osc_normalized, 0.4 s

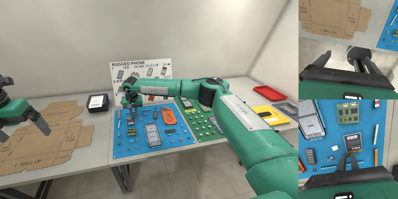R 662 -21 28, 0 0 -100, 2 100 0, 15. L 432 324 236, 0 0 -100, 0 -100 0, 110. Base. Camera 140 -14 554, 77 -15 -63, -19 -98 0

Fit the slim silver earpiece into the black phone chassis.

[-0.380, -0.368, 0.014, 0.002, -0.001, 0.023, 0.78, -0.002, -0.002, 0.001, 0.000, 0.000, 0.000, -1.00, 0.000, 0.000, 0.000]
